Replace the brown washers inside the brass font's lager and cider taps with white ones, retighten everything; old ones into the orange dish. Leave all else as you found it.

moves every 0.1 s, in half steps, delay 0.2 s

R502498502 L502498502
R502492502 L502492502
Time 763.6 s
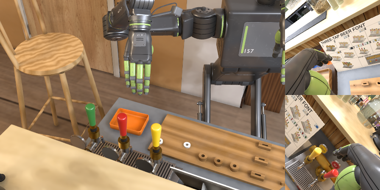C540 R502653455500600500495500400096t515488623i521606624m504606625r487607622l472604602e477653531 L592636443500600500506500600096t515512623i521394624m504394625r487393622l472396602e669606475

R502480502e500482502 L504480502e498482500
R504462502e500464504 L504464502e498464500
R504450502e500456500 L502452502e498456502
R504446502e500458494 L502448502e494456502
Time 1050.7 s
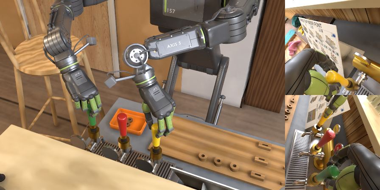C540 R459681453500600500565500424021t515529624i524565626m506565625r490540560l479540554e436635545 L509680430500600500435500576021t516470624i524435625m505433625r490460561l479460555e564625480

Ri497484494r499501498 Lm500515494r500499498l500499498
R504494502500516500500 L504496502500516500500
R502494502500548500500r500501499l500501499 L504498502500548500500
R504494502500570500500 L504498502500570500500r500499498l500499499
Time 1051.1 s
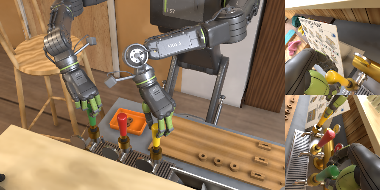C540 R459681453500600500564500423021t515529624i525565625m507565625r490541557l479541552e436635545 L509680430500600500436500577021t516470624i524435625m505433625r490459558l478460552e564624480

R504494502500576500500 L506498502500576500500
R504494500500578500500 L504498502500576500500e569496483
R504494500500580500500e510470493 L504498500502578500500
R504494500500584500500e517498479 L504498500502582502500
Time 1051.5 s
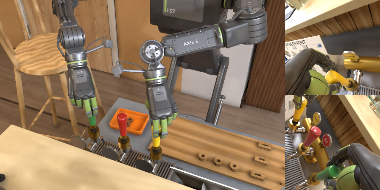C540 R459681453500600500525500403021t514529624i524565625m507565625r490542557l478542551e433630550 L509680430500600500475500597021t517470624i524434625m505434625r490458556l478458551e578623476

R502494500500588500500 L504498502500586502500t501473489r499499500
R502494500498588500500 L502498502500586502500e552514495
R504494502500586502500 L502498502500584502500
R502494502500584500500t506530488r499501499 L502498502500582502500e526522497
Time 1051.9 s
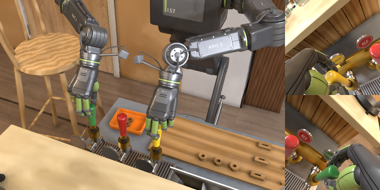C540 R460681453500600500456500410021t514529624i524565625m507565625r490542557l478542551e436626547 L509680430500600500544500590021t517470624i524435625m505434625r490457556l478458551e593624474

R500494502500580500500 L502498502500578500500
R502494502502578500500 L502498502500576500500
R502494502502578500500 L502498502500578500500
R502494504500580500500e581504446 L502496502500580500500
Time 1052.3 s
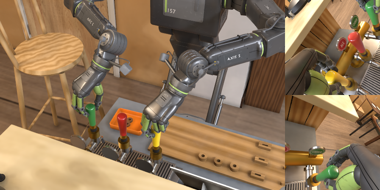C540 R460681453500600500413500451021t515529624i524565625m507565625r490543556l478542551e446625537 L510680430500600500587500549021t517470624i524435625m505434625r489457556l478458551e600628473

R502494504500564500500t502516496i498492498m499493498 L500496504500562502500t500486496i499508498m500507498
R500494504500530500500t499500500i500499500m500499500 L500496504498530502500t500499500i500501500m500501500
Rt500498500i500502500m500502500 L502496504498508500500t500502500i500498500m500498500
Rt501497500i500504500m501504500 Lt500503500i500496500m500496500
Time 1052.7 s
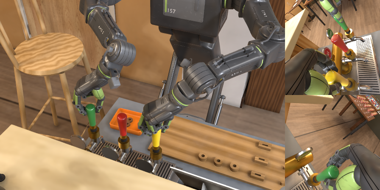C540 R460681453500600500400500496022t514528624i524565625m506565625r490543556l478542551e461626528 L510681430500600501600500504022t517471624i524434625m505434625r489457556l478458551e594635473

R500496506502482500500t501495500i500506500m500506500r500499502l500499501 L500498504500482498500t500503500i500496500m500496500
R500500504502450500500t501495500m500505500r501497503l500499503 L498500502500450498500
R500500504500430498500t501498500i500502500m500502500r500499505l500499503 L500498502500428500500t499503500i500499500m501500500r500502503l501502502e532464502
R500498504500424498500i499500500r500499503l501499506 L500496506500424500500r501503504l501502503
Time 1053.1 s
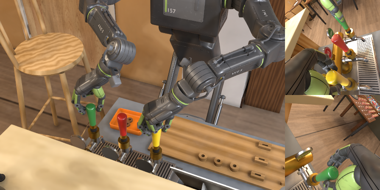C540 R460680453499600500401499488032t515523624i524571626m507571626r490542557l478541552e460626528 L510680430500600501599499511030t517475624i524430625m505429625r489457556l478458551e595635473

R500498504500424500500r500500502e444496543 L500496506500424500500m501500500r500502506l501502505
R498500504500424500500r500500502l500500503 L498498504500422500500t499501500i500499500l500501504e486480501
R498500504500420498500r500500502l500500502 L498498502500420500500m500499500r500500503l500501503e476506499
R500498502500418498500r500500502 L500500502500416500500r500500502
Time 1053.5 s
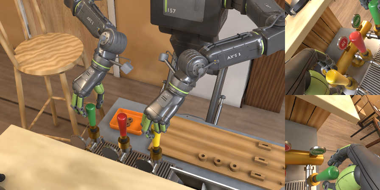C540 R460680453499600501423500436034t515522624i524571626m507572626r490541561l479540558e446624537 L510680430500600500577500563033t516477624i524429625m507429625r490460561l479461555e600626473

R500498502498416498500r500500502e462508540 L500498502500414500500r500500502l501500502
R500498504498416498500r500500502l501499501 L498496502500414500500r500500502
R500498504500418500500r500500502 L500496502500416498500r500500502
R500500502500420500500 L502498502500420498500l500500501
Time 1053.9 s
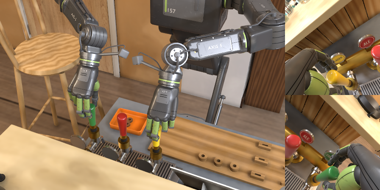C540 R460681453500600501468500405034t515522624i523571626m507572626r490541564l478540559e436626547 L510680430500600500533500594034t516477624i524429625m506429625r490460564l478462558e593626473

R500498502498420500500r500500501 L502498502500422500500
R500498502500420500500 L502500502500420500500
R502498502500420500500t500501500i500498500m500498500e526528467 L502498502500420498500i500501500m500501500e408504529
R506498502498440500500t500511500i500489500m500494500 L502498502500442498500t499490500i500511500m500511500
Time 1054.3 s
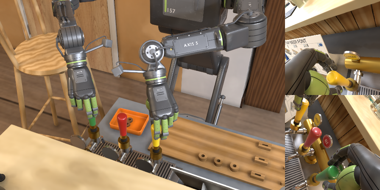C540 R459680453500600500535500406034t515522624i523571626m507572626r490541566l479539560e433632550 L509680430499600500465500594034t516477624i524429625m506429625r490460566l479461559e577626475

R504496502498472500500i500495500 L502496502500474500500t500493499i499503499m500503499r500500499l500499499
Rt500505500i500494500m500494500 L504498502500494500500t500497500i500504500m500504500r500500501l500499500
Rt500502499i500496499m500498499 Lt501494498i499504499m500504498r500499500
Rt501514496i499489497m499493497r500500499l500501498 Lt501483496i499511498m499511497r500499498l501500498
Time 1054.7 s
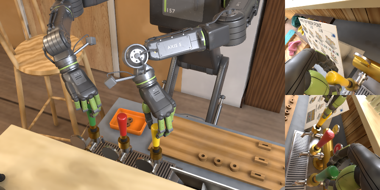C540 R459680453501600500565499424025t515527625i524567626m507567626r490541566l479539560e436636545 L509680430500600500435500576025t515473624i524433625m507433625r490460565l478461559e564626479

Rt503527491i498486496m499489495r500500497l500500497 Lt503471490i498515495m499515494r500500497
R502498502500520502500t504533487i497483494m499486494l501500497 L502498502500520500500t503470489i498515495m499515494r500500497
R502496502500550502500r500500497l501500497 L502496502500550500500t503470488i498515495m500515494r500500497l501500498
R504496504500568500500i497482493m499486494r500500497 L504496502500568502500r500500497l501499498
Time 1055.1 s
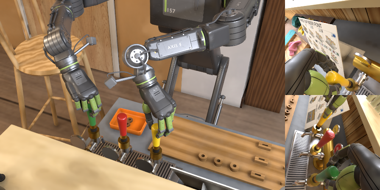C540 R459681453500600500563500422022t515528624i524565626m506565625r490541564l479539558e437636545 L509680430500600500437500578022t515472624i524436625m506435625r490460564l479461557e564626480

R504496502500574500500i497482494l500500498e491462516 L506496502500574502500r500500497l501500498e573488480
R504496500500576500500r500500497l500500498 L504498502500576502500r500500497l500500498
R504496502500578500500e508478492 L502498502500576502500
R504496502500580500500r500501497l500501498 L502498502502578500500t502471489r500499497l500500498
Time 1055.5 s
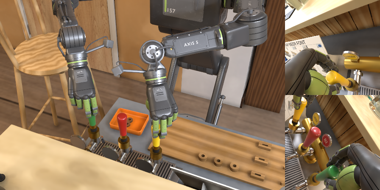C540 R460681453500600500518500402021t514529624i524565626m505565625r490540560l479539555e433630550 L509680430500600500483500599021t516471624i524436625m507435625r490460560l479460555e578624475

R502496500500584500500 L502498502502582500500
R502496500500588500500 L502496502500586502500e554516495
R502496500500586500500r499501499l500501499 L504496502500584502500r499499499l500499499
R502496502500576500500 L502496502500576502500
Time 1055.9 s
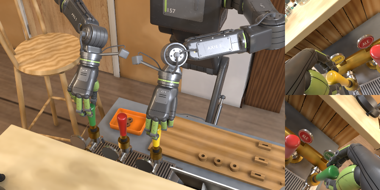C540 R460681453500600500458500409021t513529624i524565626m505565625r490541557l479540553e436626547 L509680430500600500542499591021t516472624i524436625m507435625r490459557l479460553e593626473

R500496504500550500500t509531488m500485494r500501499l500501499 L500496502500550502500
R500496504 Lt496470488r500499499l500499499
R500496504500504500500t513531488r500501499l500501499
L500496506
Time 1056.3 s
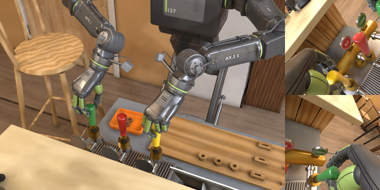C540 R460681453500600500422500437021t509529624i524563626m506566625r490542557l478541552e444624539 L510680429499600500578500563021t521472624i524435625m507437625r490458557l478459552e600630473

Lt493470488m499512495
Rt513532487
R500496504
R498496506t514532487i497483494 L500496506
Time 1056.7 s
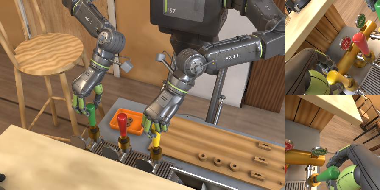C540 R460681453500600500422500437021t510529624i524563626m506566625r490543556l478542551e444624539 L510680430499600500578500563021t520472624i524435625m506437625r490457556l478458551e600630473

Lt493470488r500499500
L500496504
hold
Rt514532487 Lt493470488
R500496502500512500500 L500496504500512500500
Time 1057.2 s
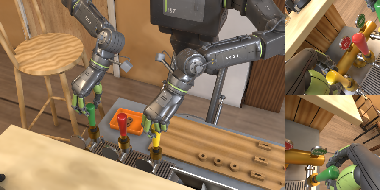C540 R460681453500600500422500437021t511529624i525563626m506566625r490543556l478542551e444624539 L509680430500600500578500563021t519472624i524435625m505436625r490457556l478458551e600630473

R500496502500538500500 L500496504500538500500
R502496502500548500500t514532487i495482493 L502496502500548500500t492471488
R502496502502530500500 L502496502500532500500e492510500
hold
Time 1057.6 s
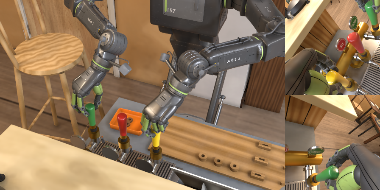C540 R460681453500600500413500451021t512529624i525563626m505565625r490543556l478542551e447625537 L509680430500600500587500549021t518472624i524435625m505436625r490457556l478458551e600631473

Rt515533486
hold
L500496504500510500500t490471488
L502496504500534500500
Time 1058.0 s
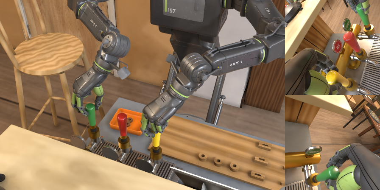C540 R460681453500600500409500458021t512529624i524563626m505566625r490543556l478542551e450625534 L509680430500600500591500542021t518472624i524435625m505436625r490457556l478458551e600632473

Rt516533486 L502496504500544500500
L500496504500528502500
Rt511520493i498489496m500490496 Lt494483494i499510497m501508497
Rt502504499i500498499m500498499 Lt498497500i500501500m500501500
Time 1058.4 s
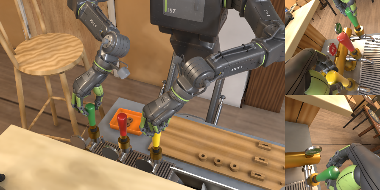C540 R460681453500600500409500458021t512529624i524563626m505566625r490543556l478542551e450625534 L509681430500600501597500523020t519471624i524435625m505437625r490457556l478458551e598635473

Rt500498500i500502500m500502500 Lt499502500i500498500m500498500
Rt500496500i499504500m500503500 L502498504500502498500t498504500i499496500m500496500
R500492504t501493500i499508500m500507500r500499501l500499501 L502496504t497507500i500491500m500493500r500501501l500501501
R500476502t503488500i499513500m500511500r500497503l500500503 L500490502t496511500i500490500m501488500r500500503
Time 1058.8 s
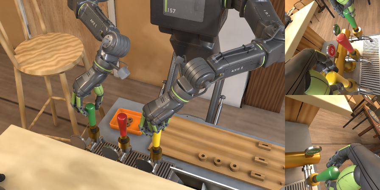C540 R460681453500600500409500458025t511526624i525565626m505568626r490543556l478542551e450625534 L509680430499600500598500521024t520474625i524434625m504434626r490457556l478458551e598635473

R500462504t503492500i500509500m501506500r500498506l500499504e506478500 L500482502t497507500i500493500m501491500r500502506l501502505
R502450506t502497500i500504500r500499504l501498506 L502470502m501496500r500501503l501501504
R501450514498492500500t501494500i500506500m501506500r500500503 L502462504t499500500m501500500r500503504
R503466528498480500500t501488500i500512500m500513500r500500502l500500502 L502458504t499500500r500501505l501501503
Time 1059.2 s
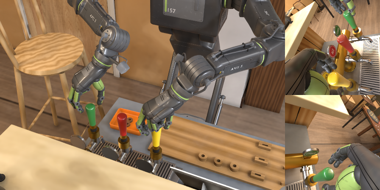C540 R460675453500600500409500459046t514516624i524577626m506577626r490540560l478541554e450622535 L509678430500600501598500520044t516483624i524424625m505423626r490458560l478460554e597635473

R502484542500470500500r500500502l500500502 L505462510498498500500t499508500i500491500m500492500e506476502
R503488550500466500500r500500502 L517472523498492500500t499513500i500487500m500487500r500500502
R505488554500464500500r500500502 L530482536500486500500r500500501l500500501
R507488552500462500500r500500502 L540486542502482500500l500500501
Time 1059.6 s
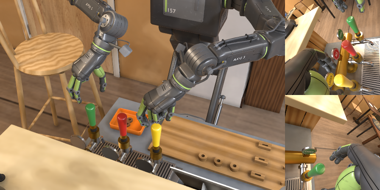C540 R460669460500600500417500444068t515506624i524588626m506589626r490540563l478540558e444618541 L511670431500600500598500522053t515487625i524419626m506419626r490460565l479462558e598630473

R505488552500462500500r500500502l501499501e459494554 L546486546500480500500
R505488552502462500500 L546486548500482500500l500499501
R505488552502462498500 L546486548502482500500
R503488552500462498500 L548486548502480500500
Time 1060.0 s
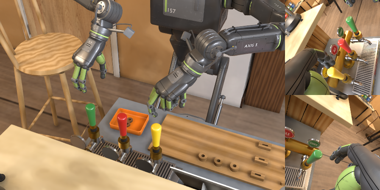C540 R461666471499600499436499423070t515504624i524589626m506590626r490540566l479539560e433617553 L519667440500600499594500535070t515496624i524411625m506411626r490460566l479462559e611627475

R503488552500464500500 L546484548500480498500
R505488552500464500500 L546486548500480498500
R505488552500462500500 L546486546500480500500e541486520
R505490552502462500500 L542486544502482500500
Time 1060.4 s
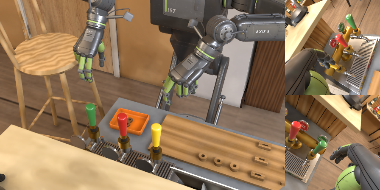C540 R462664482499600500461499408070t515504624i524589626m506590626r490540566l479539560e425618566 L529664451500600500587500549070t515496624i524411625m506411626r490460566l479461560e623624479

R505488550500464498500 L538488538502484498500
R506490546500466498500 L530490532500486498500
R504492538500472500500 L523492523500490500500
R503494526500480500500e495502528 L515494517500494500500
